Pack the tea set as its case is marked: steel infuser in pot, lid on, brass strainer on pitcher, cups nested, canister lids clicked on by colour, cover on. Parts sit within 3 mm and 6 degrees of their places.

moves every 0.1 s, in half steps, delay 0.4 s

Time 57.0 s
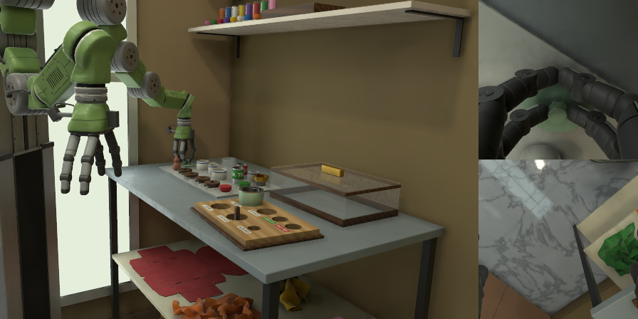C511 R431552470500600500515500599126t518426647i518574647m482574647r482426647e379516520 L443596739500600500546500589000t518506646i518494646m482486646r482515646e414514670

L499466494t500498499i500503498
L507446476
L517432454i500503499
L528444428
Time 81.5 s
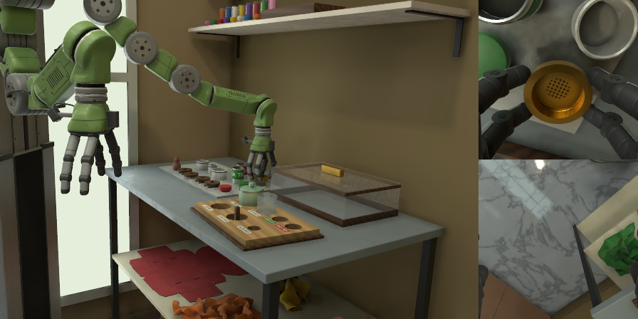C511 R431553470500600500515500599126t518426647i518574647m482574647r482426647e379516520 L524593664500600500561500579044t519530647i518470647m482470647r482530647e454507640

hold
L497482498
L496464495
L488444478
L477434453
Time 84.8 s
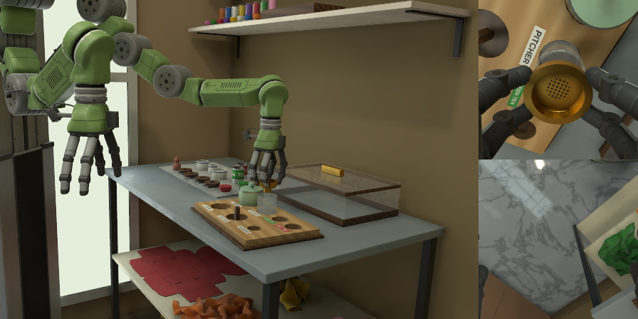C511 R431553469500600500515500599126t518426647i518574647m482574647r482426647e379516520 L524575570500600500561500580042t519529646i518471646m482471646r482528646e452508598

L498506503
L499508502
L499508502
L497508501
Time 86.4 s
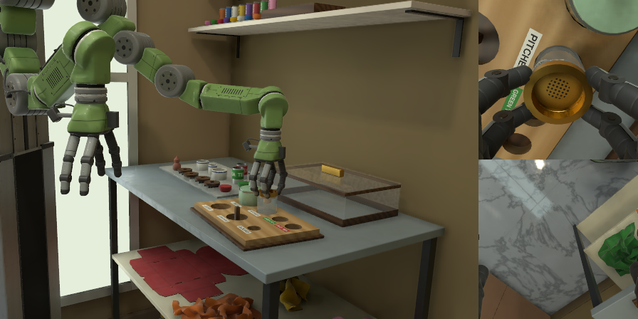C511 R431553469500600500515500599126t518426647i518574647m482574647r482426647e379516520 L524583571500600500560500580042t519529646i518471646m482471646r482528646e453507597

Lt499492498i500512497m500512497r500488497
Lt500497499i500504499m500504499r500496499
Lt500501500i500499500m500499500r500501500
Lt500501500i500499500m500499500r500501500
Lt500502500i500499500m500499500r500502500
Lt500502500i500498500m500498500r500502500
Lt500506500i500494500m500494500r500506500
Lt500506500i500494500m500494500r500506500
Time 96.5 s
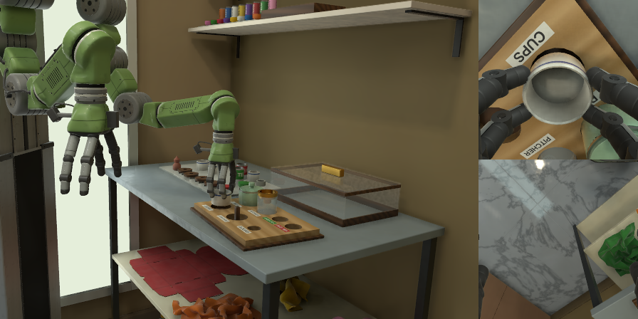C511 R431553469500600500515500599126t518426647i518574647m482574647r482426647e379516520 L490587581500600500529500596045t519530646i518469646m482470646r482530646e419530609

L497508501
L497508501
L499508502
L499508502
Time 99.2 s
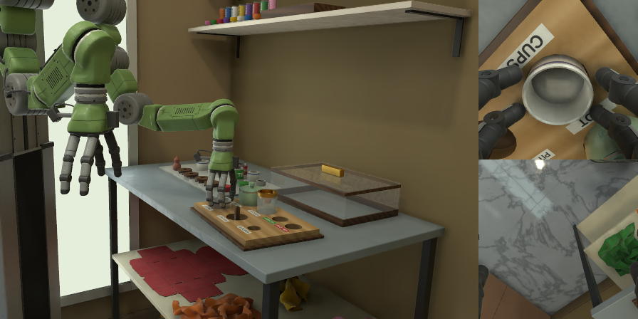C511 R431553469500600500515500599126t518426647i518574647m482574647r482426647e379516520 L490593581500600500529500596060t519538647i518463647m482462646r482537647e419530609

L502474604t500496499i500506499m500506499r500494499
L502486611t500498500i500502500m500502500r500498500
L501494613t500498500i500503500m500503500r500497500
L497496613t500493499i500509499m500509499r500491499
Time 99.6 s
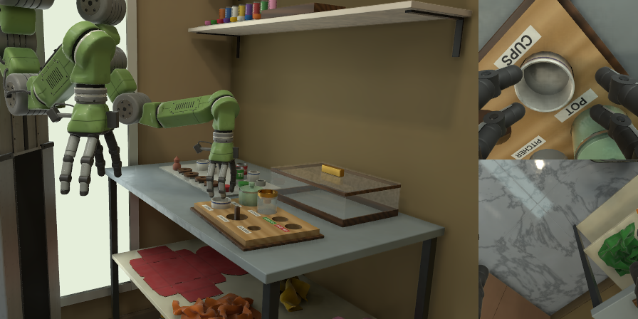C511 R431553469500600500515500599126t518426647i518574647m482574647r482426647e379516520 L491585589500600500529500596060t519538647i518462647m482462646r482537647e417530613

L495496612t500499500i500502500m500502500r500498500
L492496612t500500501i500499501m500499501r500501501
L490494611t500502501i500496501r500504501
L488496612
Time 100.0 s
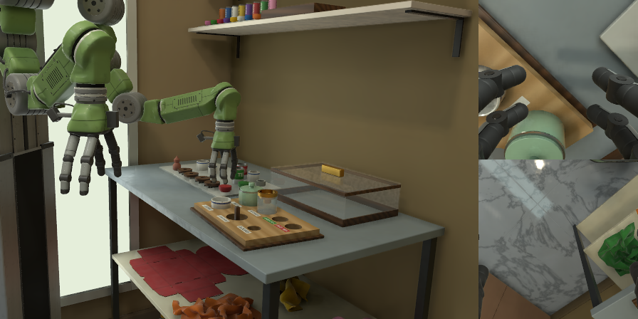C511 R431553469500600500515500599126t518426647i518574647m482574647r482426647e379516520 L491582612500600499529501596053t519535646i518466646m482466646r482534646e414530619

L486496611m500499500
L483496612
L481494611
L480494610
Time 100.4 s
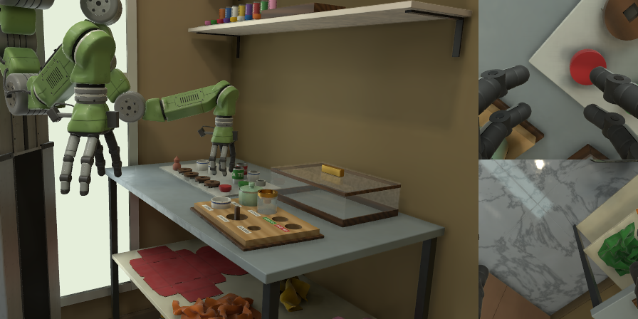C511 R431553469500600500515500599126t518426647i518574647m482574647r482426647e379516520 L489581634500600499529501596050t519533647i518468647m482467647r482532647e413530623

L478494609
L475494609
L473494610
L471494609
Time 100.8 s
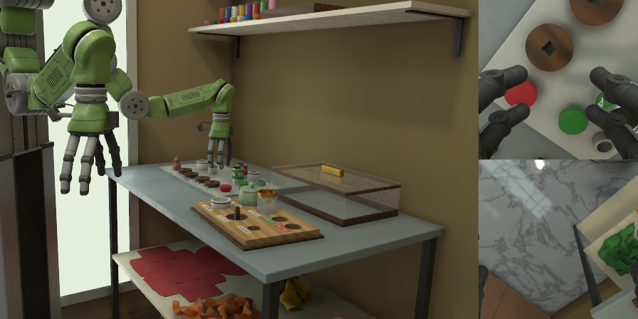C511 R431553469500600500515500599126t518426647i518574647m482574647r482426647e379516520 L485581658500600499529501596051t519533647i518467647m482467647r482533647e415529629

L468496605
L466496606
L464496605
L462500604
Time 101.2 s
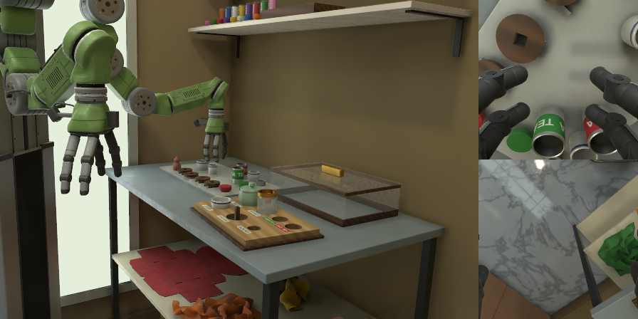C511 R431553469500600500515500599126t518426647i518574647m482574647r482426647e379516520 L480580681500600499529501596051t519533647i518467647m482466647r482533647e417526637

L462506596
L468512579
L479518550
L487514525
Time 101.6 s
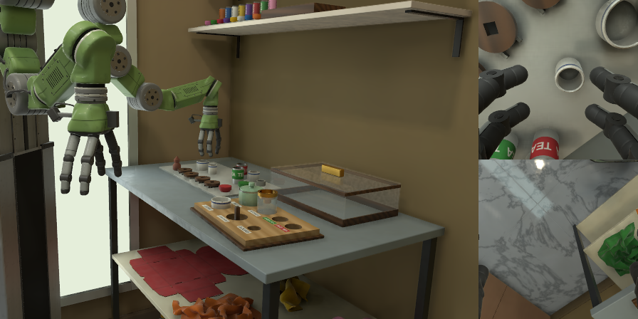C511 R431553470500600500515500599126t518426647i518574647m482574647r482426647e379516520 L471579707500600499529501596051t519533647i518467647m482466647r482533647e420521652

hold
L498500499
hold
hold
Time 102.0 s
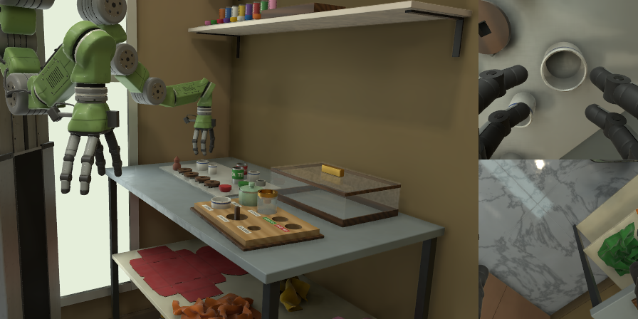C511 R431552470500600500515500599126t518426647i518574647m482574647r482426647e379516520 L465583722500600499529501596051t519533647i518467647m482466647r482533647e421518660

L499508497
L499520497
L498530499
L498532499
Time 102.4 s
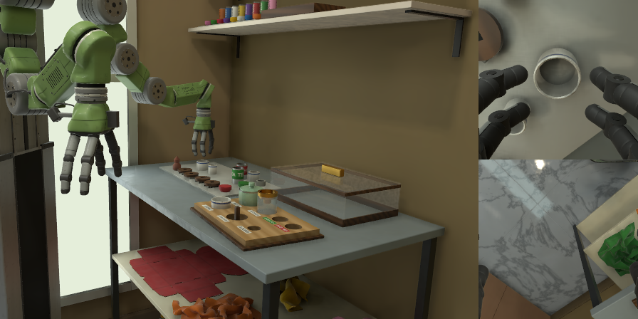C511 R431553470500600500515500599126t518426647i518574647m482574647r482426647e379516520 L465583723500600500529500596051t519533647i518467647m482466647r482533647e421518660

L498530496
L498520499
L498508499
hold
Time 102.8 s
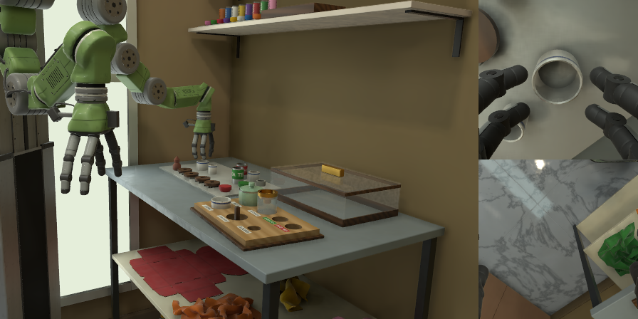C511 R431552470500600500515500599126t518426647i518574647m482574647r482426647e379516520 L465587723500600500529500596051t519533647i518467647m482466647r482533647e421519660

hold
L497498498t500495500i500505500m500505500r500495500
hold
Lt500495500i500505500m500505500r500495500
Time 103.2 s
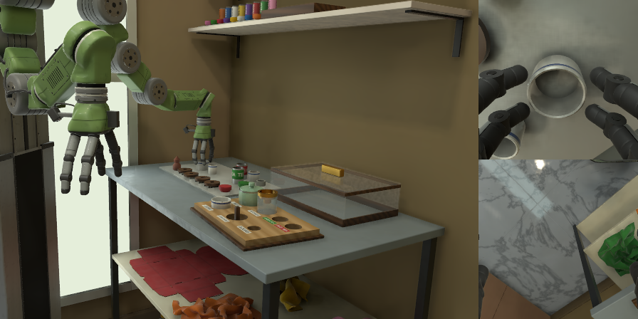C511 R431552470500600500515500599126t518426647i518574647m482574647r482426647e379516520 L465592723500600500529500596051t519533647i518467647m482466647r482533647e421519660

Lt500495500i500505500m500505500r500495500
Lt500495500i500505500m500505500r500495500
Lt500495500i500505500m500505500r500495500
Lt500498499i500503499m500503499r500497499
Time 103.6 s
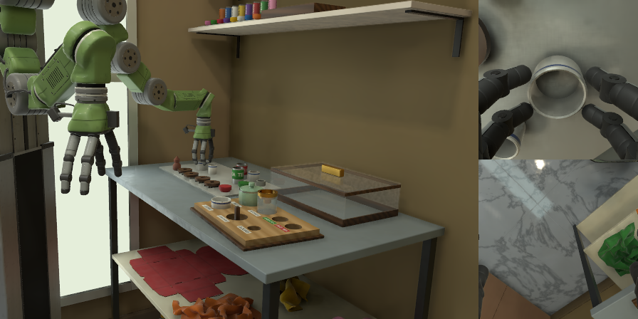C511 R431552470500600500515500599126t518426647i518574647m482574647r482426647e379516520 L465593723500600500529500596042t519529647i518471647m482471647r482529647e421519660

Lt500495498i500508498m500508498r500493498
Lt500491497i500513496m500513496r500488496
Lt500490497i500515496m500514496r500486496
Lt500492498i500512497m500511497r500489497
Lt500493499i500509498m500509498r500491498
hold
Lt499493498
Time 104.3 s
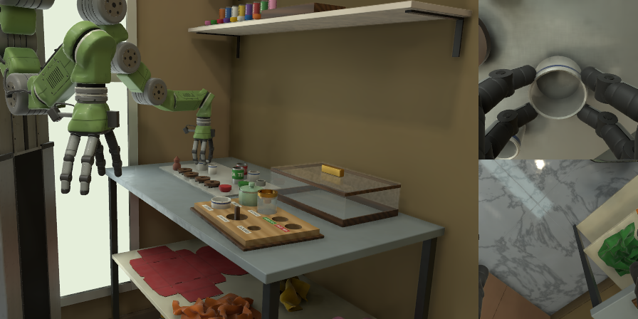C511 R431552470500600500515500599126t518426647i518574647m482574647r482426647e379516520 L465593723500600500529500596035t519525646i518474647m482475646r482525646e421519660

hold
hold
hold
L498496496
L496496495
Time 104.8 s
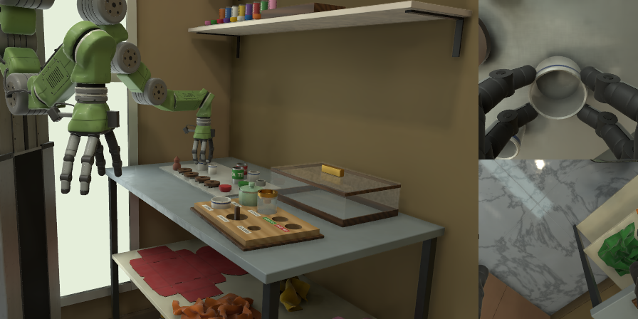C511 R431552470500600500515500599126t518426647i518574647m482574647r482426647e379516520 L465593723500600500529500596035t519525647i518474647m482474647r482525646e421519660

hold
hold
hold
L498482499
L500464496
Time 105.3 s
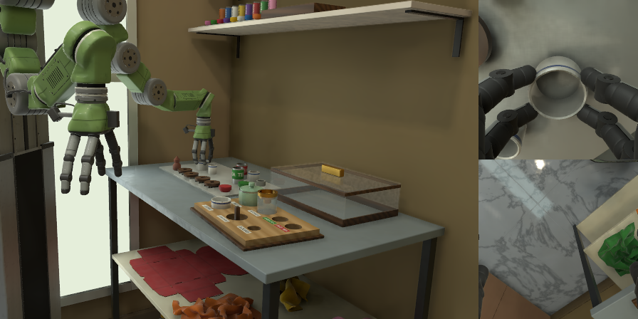C511 R431552470500600500515500599126t518426647i518574647m482574647r482426647e379516520 L465592722500600500529500596035t518525647i518474647m482474647r482525646e421519660

L506444478
L514434455
L524444430
L531464411t500492498i500512497m500512497r500489497
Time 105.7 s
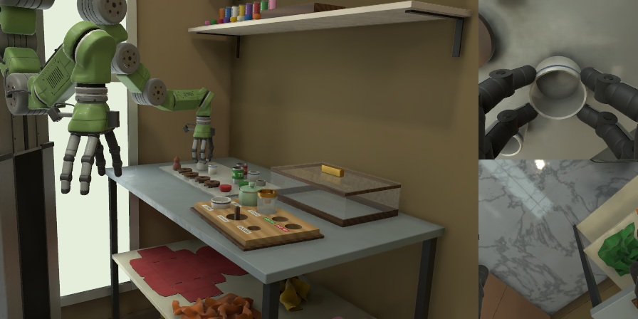C511 R431552470500600500515500599126t518426647i518574647m482574647r482426647e379516520 L465590722500600500529500596035t518525647i518474647m482474647r482525646e421519659

L533482401t500491497i500513496m500513496r500488496
L533490396t500490497i500514496m500514496r500487496
L530496397
L528498397
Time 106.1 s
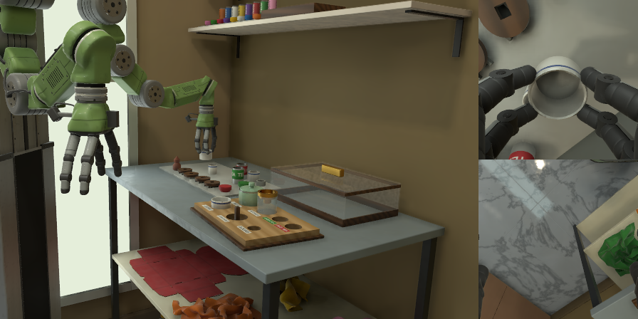C511 R431552470500600500515500599126t518426647i518574647m482574647r482426647e379516520 L469579711500600501529499596035t518525647i518474647m482474647r482525646e420521653

L526498396
L524498395
L522498396
L520498395
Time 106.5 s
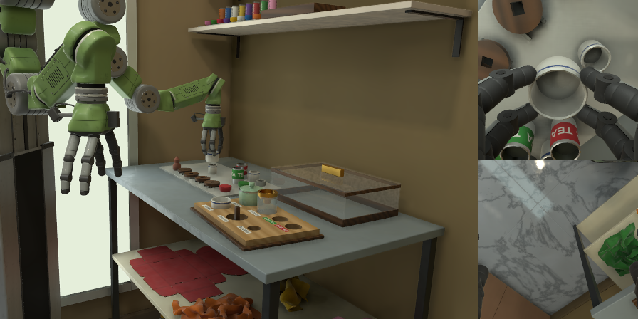C511 R431553470500600500515500599126t518426647i518574647m482574647r482426647e379516520 L477577690500600501529499596035t519525646i518474647m482475646r482525646e418524642

L517498396
L517498396
L514498396
L511498394
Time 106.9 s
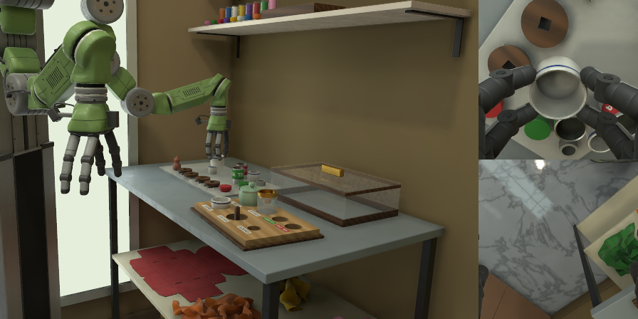C511 R431553469500600500515500599126t518426647i518574647m482574647r482426647e379516520 L483577667500600501529499596035t519525646i518474647m482475646r482525646e416527633

L510498396
L508498395
L507498394
L505498395t500492497i500512496m500512496r500489497
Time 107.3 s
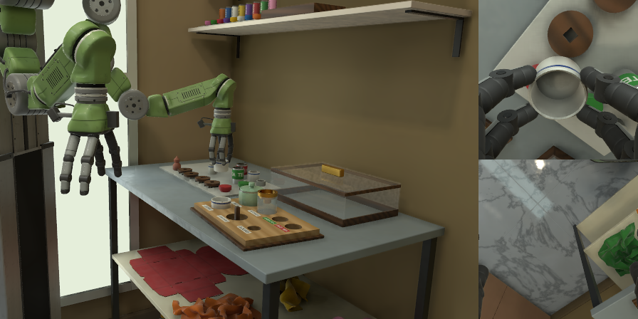C511 R431553469500600500515500599126t518426647i518574647m482574647r482426647e379516520 L487576644500600501529499596035t519525646i518474647m482475646r482525646e414528626

L503498396t500491497i500514496m500513496r500488497
L501498395
L499498394
L496502396i500513496
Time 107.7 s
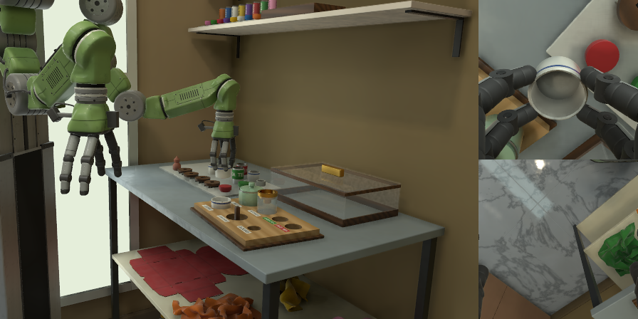C511 R431553469500600500515500599126t518426647i518574647m482574647r482426647e379516520 L490576619500600501529499596035t519525646i518474647m482475646r482525646e415529619

L495508401
L494512410
L495516436
L496520465
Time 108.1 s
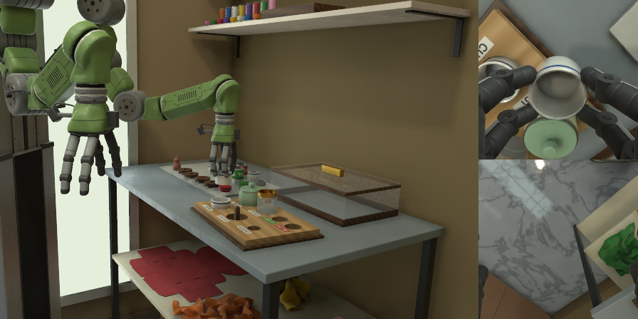C511 R431553469500600500515500599126t518426647i518574647m482574647r482426647e379516520 L491576598500600501529499596034t519525646i518475646m482475646r482525646e417529615

L498512487
L498502499
hold
hold
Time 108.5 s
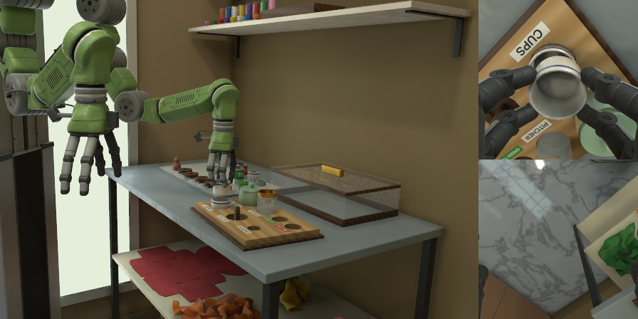C511 R431553469500600500515500599126t518426647i518574647m482574647r482426647e379516520 L490580581500600501529499596034t519525646i518475646m482475646r482525646e419529609

hold
hold
L500500504
hold
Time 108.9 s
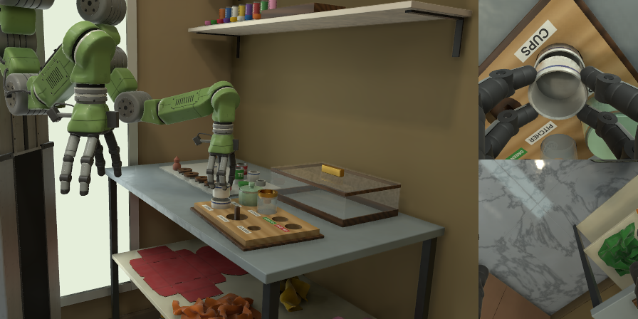C511 R431553469500600500515500599126t518426647i518574647m482574647r482426647e379516520 L490581580500600500529500596034t519525646i518475646m482475646r482525646e419529609

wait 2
L499500502
L499504502
L497506501
L497508501
L499508502
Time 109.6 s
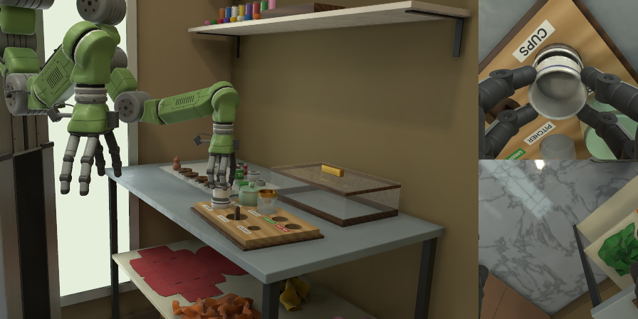C511 R431553469500600500515500599126t518426647i518574647m482574647r482426647e379516520 L490581581500600500529500596034t519525646i518475646m482475646r482525646e419529609

L499508502
L499510502
L497510501
L497510501
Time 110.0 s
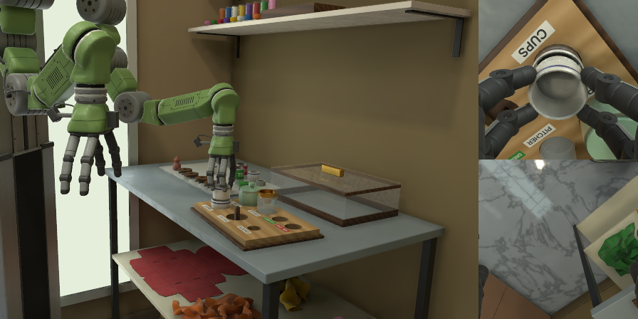C511 R431553469500600500515500599126t518426647i518574647m482574647r482426647e379516520 L490582581500600500529500596034t519525646i518475646m482475646r482525646e419529609

L499508502
L499508502
L499508502
L499510502
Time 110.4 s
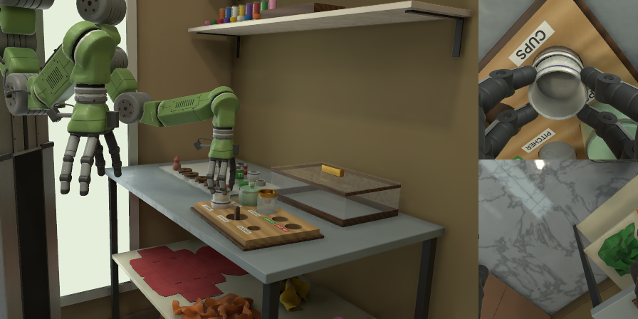C511 R431553469500600500515500599126t518426647i518574647m482574647r482426647e379516520 L490585581500600500529500596034t519525646i518475646m482475646r482525646e419530609

L497510501
L497510501
L499508502
L499506502
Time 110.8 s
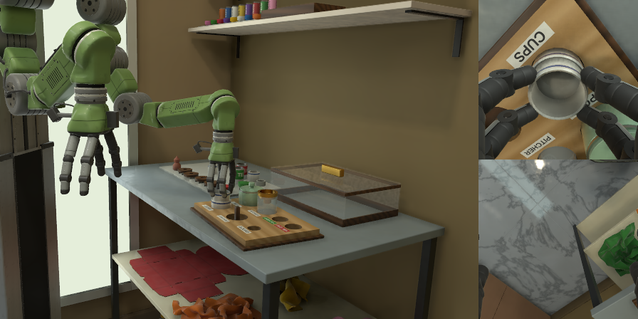C511 R431553469500600500515500599126t518426647i518574647m482574647r482426647e379516520 L490587581500600500529500596034t519525646i518475646m482475646r482525646e419530609

hold
hold
Lt499493498i500510497m500510497r500490497
Lt500498499i500503499m500503499r500497499
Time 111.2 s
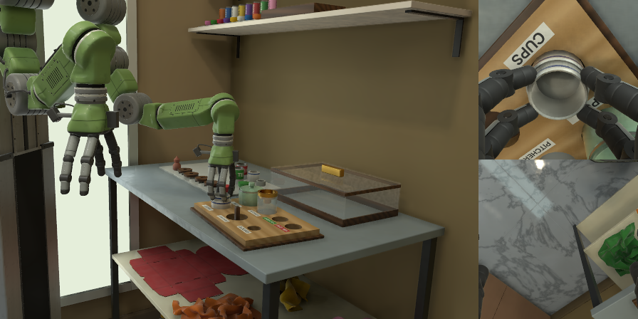C511 R431553469500600500515500599126t518426647i518574647m482574647r482426647e379516520 L490589581500600500529500596034t519525646i518475646m482475646r482525646e419530609

Lt500501500i500499500m500499500r500501500
Lt500501500i500499500m500499500r500501500
Lt500502500i500498500m500498500r500502500
Lt500502500i500498500m500498500r500502500
Lt500505500i500494500m500494500r500506500
Lt500505500i500492500m500492500r500506500
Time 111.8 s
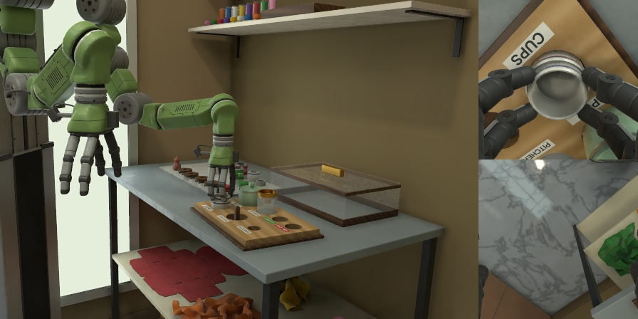C511 R431553469500600500515500599126t518426647i518574647m482574647r482426647e379516520 L490590581500600500529500596037t519527646i518473646m482474646r482526646e419530609

Li500494500
Li500498500m500498500r500502500
L499496502
L499484502
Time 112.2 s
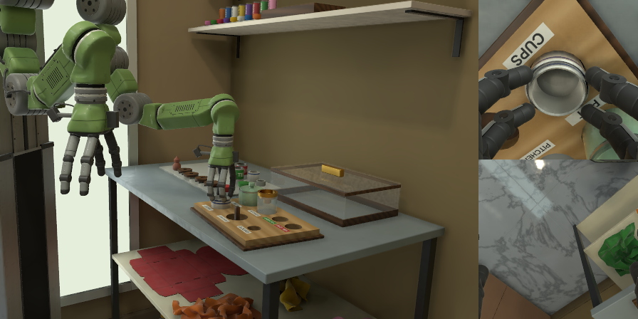C511 R431553469500600500515500599126t518426647i518574647m482574647r482426647e379516520 L490590581500600500529500596047t519531646i518468646m482469646r482531647e419530609

L500470507
L508458533500498500500
L516456562500496500500t500498500i500502500m500502500r500497500
L523466585500496500500t500496500i500504500m500504500r500496500
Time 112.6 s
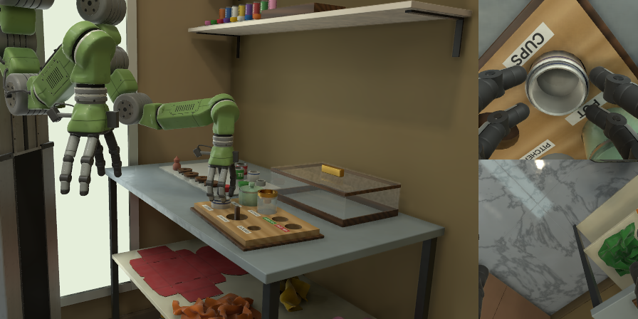C511 R431553469500600500515500599126t518426647i518574647m482574647r482426647e379516520 L490589581500600500529500596051t519533646i518466646m482466646r482533646e419530609

L526480598500496500500i500504500r500496500
L529492602502494501500t500497499i500505499m500505499r500495499
L529496602502494501500t500499500i500501500m500501500r500499500
L532496601501496498500t500498500i500502500m500502500r500497500
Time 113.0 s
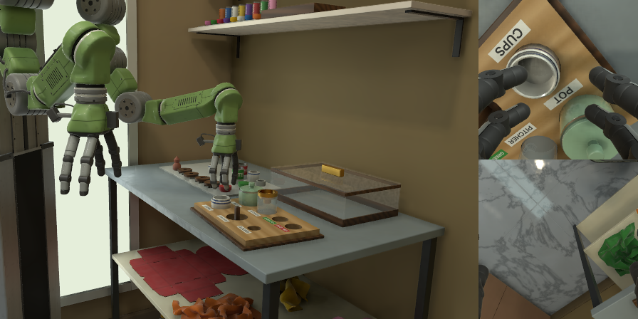C511 R431553469500600500515500599126t518426647i518574647m482574647r482426647e379516520 L493581590500600500528500596049t519532646i518467646m482467646r482532646e419529611

L529498602501496498500t500495499i500507499m500507499r500493498
L527498601503494499500t500501501i500500501m500500501r500501501
L527498601503494499500r500503501
L530496600500494500500
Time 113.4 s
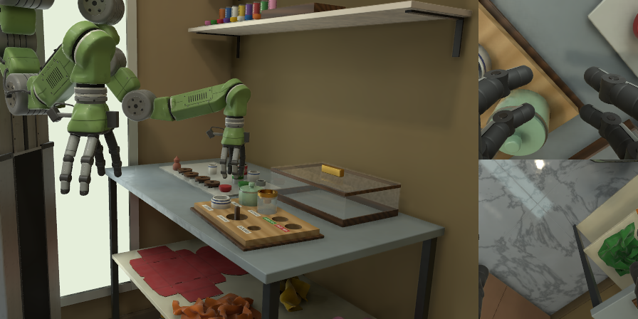C511 R431553469500600500515500599126t518426647i518574647m482574647r482426647e379516520 L499579612500600500524501597042t519528646i518471646m482471646r482528646e422528617

L530496600500494500500
L528496599501494498500
L527498601
L527498601501496498500
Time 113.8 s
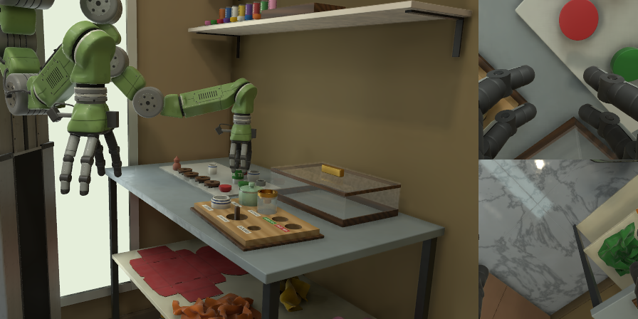C511 R431553469500600500515500599126t518426647i518574647m482574647r482426647e379516520 L505579634500600500520500598041t519528647i518472647m482472647r482528647e428526623

L528500599503494499500
L527506594503494499500
L525510586501494498500
L516516562
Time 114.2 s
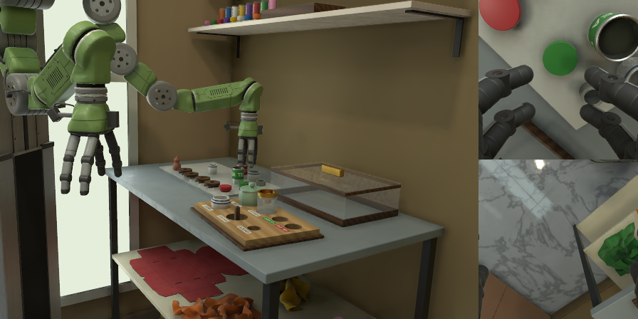C511 R431553469500600500515500599126t518426647i518574647m482574647r482426647e379516520 L512579659500600499516501599042t519529647i518471647m482472647r482528647e439519635

L510518534
L502512513
L499500502
hold
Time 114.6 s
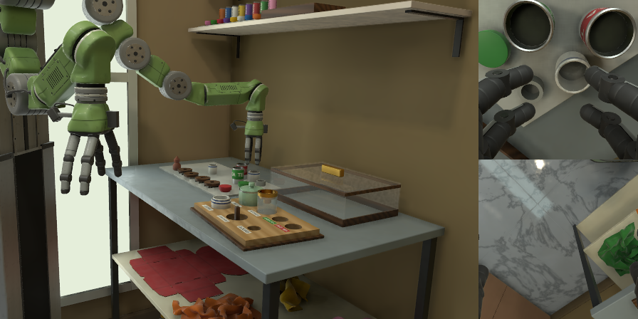C511 R431552470500600500515500599126t518426647i518574647m482574647r482426647e379516520 L517582677500600499512501599042t519529647i518471647m482472647r482528647e447511645

hold
hold
hold
hold
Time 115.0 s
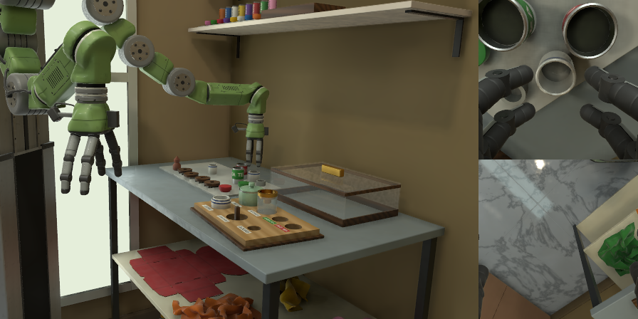C511 R431552470500600500515500599126t518426647i518574647m482574647r482426647e379516520 L518583679500600500512500599042t519529647i518471647m482472647r482528647e448510646

L498498496
hold
hold
hold
L498508499
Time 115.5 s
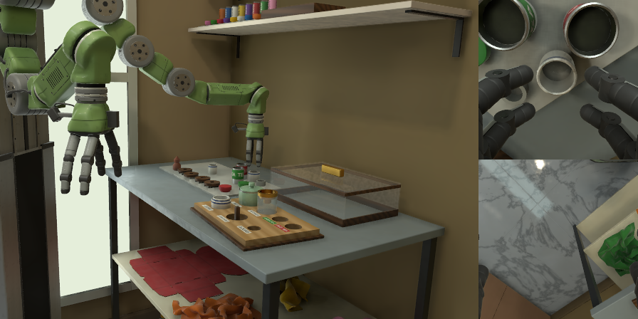C511 R431553470500600500515500599126t518426647i518574647m482574647r482426647e379516520 L518583679500600500512500599042t519529647i518471647m482472647r482528647e448510646

L498520499
L498530499
L498532499500500500500
L498528499
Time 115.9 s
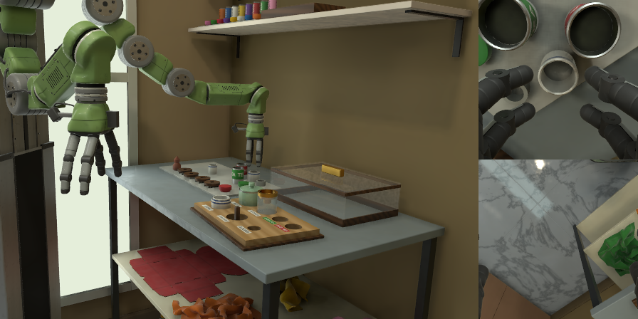C511 R431553470500600500515500599126t518426647i518574647m482574647r482426647e379516520 L518584678500600500512500599042t519529647i518471647m482472647r482528647e448510646

L497520501
hold
hold
L497498498
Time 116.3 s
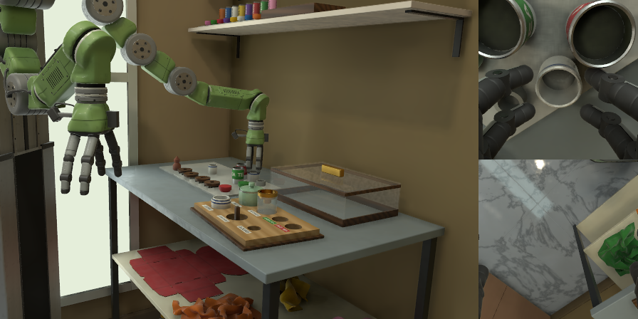C511 R431553470500600500515500599126t518426647i518574647m482574647r482426647e379516520 L518591678500600500512500599042t519529647i518471647m482472647r482528647e450508647

Lt499496500i500503500m500503500r500497500
Lt499494500i500506500m500505500r500495500
Lt500494500m500505500r500495500
Lt500494500i500506500m500505500r500495500
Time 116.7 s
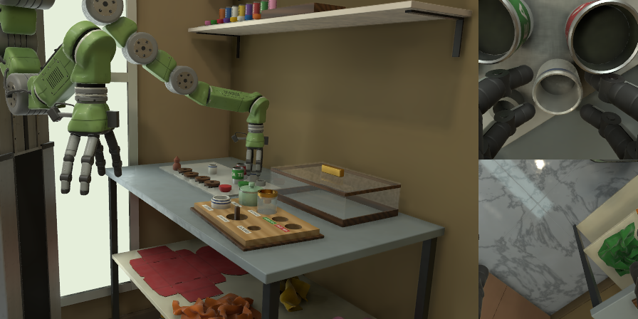C511 R431553470500600500515500599126t518426647i518574647m482574647r482426647e379516520 L518592679500600500512500599042t519529647i518471647m482472647r482528647e450508647

Lt500494500i500506500m500505500r500495500
Lt500494500i500506500m500505500r500495500
Lt500497499i500503499m500502499r500498499
Lt500494498i500508497m500507498r500493498
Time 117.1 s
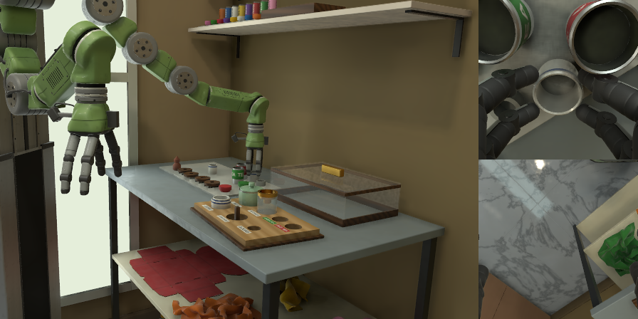C511 R431553470500600500515500599126t518426647i518574647m482574647r482426647e379516520 L518592678500600500512500599030t518522647i518477647m482477647r482523647e450508647

Lt500491496i500514495m500513496r500488496
Lt500489496i500516494m500515495r500486495
Lt500491497i500513496m500512496r500489496
Lt500493498i500510497m500509497r500492498
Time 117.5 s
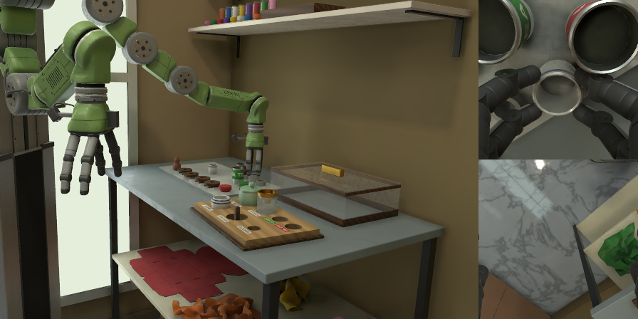C511 R431553470500600500515500599126t518426647i518574647m482574647r482426647e379516520 L518592679500600500512500599027t518520648i518478647m482478647r482522647e450508647

hold
Lr500492497
Lr500491497
L497496498
